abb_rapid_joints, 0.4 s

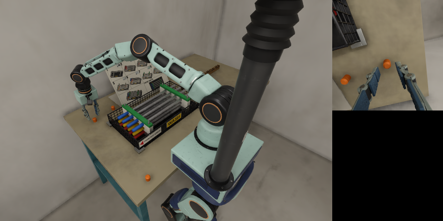R joints 0 70 41 61 -49 57 43, 678 215 58, 14 0 -99, -1 100 0, 44. Torso joints 397. Base. Camera -178 450 752, 55 -52 -65, -70 -71 -1
MoveAbsJ [-0.4,69.9,40.7,60.7,-49.5,57.1,42.5], vmax, fine, tool0;
g_MoveTo 43.7;
Set_torso [397.4];
Set_base [0.0,0.0,0.0];

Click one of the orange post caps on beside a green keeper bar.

MoveAbsJ [-0.6,70.8,40.2,60.5,-49.7,56.3,42.6], vmax, fine, tool0;
